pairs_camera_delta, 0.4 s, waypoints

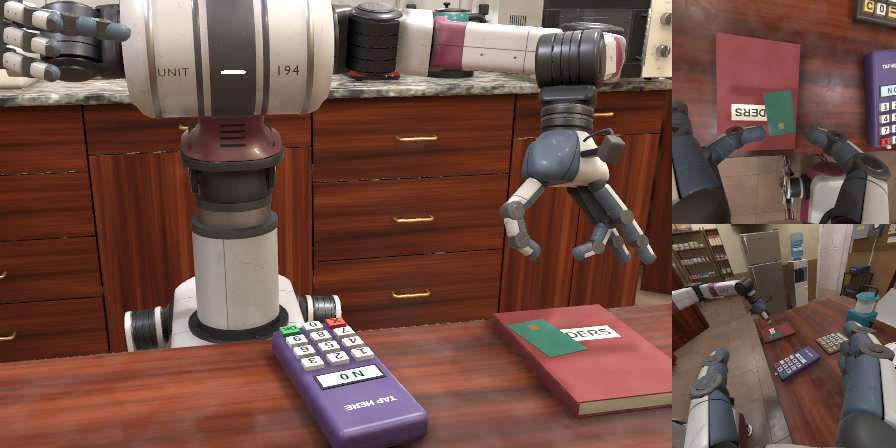R -257 -188 696, 97 24 -6, -14 35 -93, 126, tips 0 -75 145, 23 74 147, 0 74 147, -23 74 147. L 260 38 805, -9 99 -6, -97 -10 -20, 43, tips 0 33 134, 23 -101 130, 0 -27 132, -23 -101 130. Camera 1165, 0 -95 -31

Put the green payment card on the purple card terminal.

R: position x=+0 y=+0 z=+0 rotation rx=+0.0 ry=+0.0 rz=-0.1 | L: position x=-6 y=+85 z=+17 rotation rx=+22.0 ry=-8.9 rz=-5.9 grip=+9 thumb thumb_x=+0 thumb_y=+2 thumb_z=-2 index index_x=+0 index_y=-1 index_z=+0 middle middle_x=+0 middle_y=-7 middle_z=+1 ring ring_x=+0 ring_y=-1 ring_z=+0
